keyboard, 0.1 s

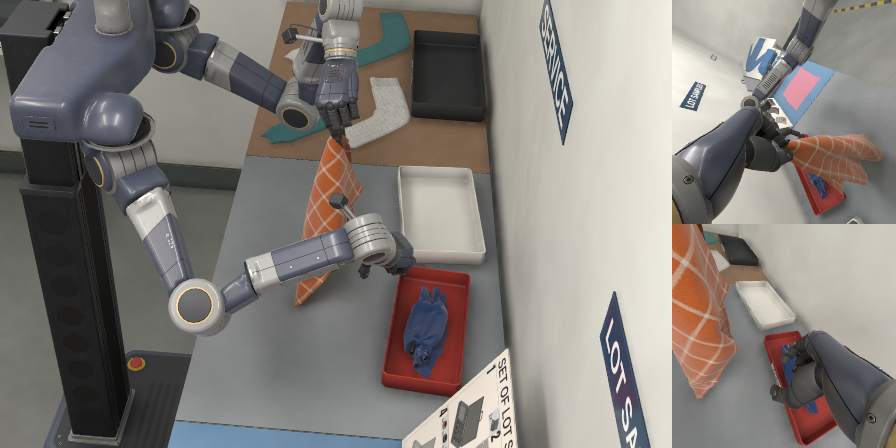R 122 1187 1332, -22 94 27, 76 0 65, 24, tips 15 20 124, 15 74 126, 6 44 74, -10 40 66, -21 39 60. L 43 977 1467, 24 97 -10, 27 4 96, 0, tips 14 -38 125, 17 -50 125, 6 -45 62, -10 -43 56, -22 -42 51. Base. Camera 2175, 2 63 78, 100 -4 0

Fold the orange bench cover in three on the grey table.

R> d3 r6 w14 e1 j1 L> d1 r6 w12 i1 e3 l1
